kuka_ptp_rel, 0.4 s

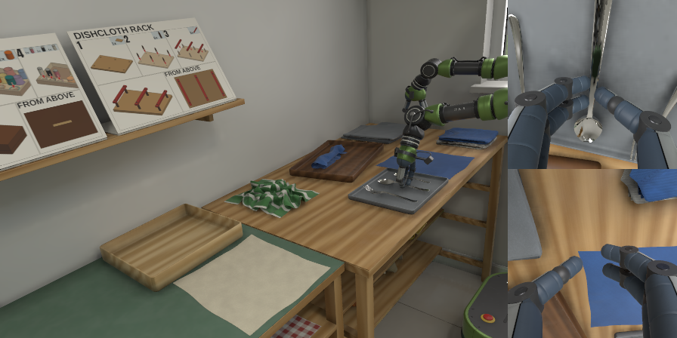R joints -6 11 81 -5 -53 -173, 594 -178 129, -2 -1 -100, -100 0 2, 20, tips 0 -19 146, 12 18 146, -12 18 146. L joints 4 -8 85 -34 -73 -78, 422 283 26, 15 -13 -98, -6 99 -14, 4, tips 0 11 145, 12 -10 146, -12 -10 147. Torso joints 804. Base. Camera -188 1542 635, 70 -63 -35, -70 -71 -12

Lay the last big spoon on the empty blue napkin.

R: GRIP(20.4)
L: PTP_REL {A1 -0.02, A2 -0.51, A3 2.59, A4 0.33, A5 -1.73, A6 -1.18}
L: GRIP(0.0)
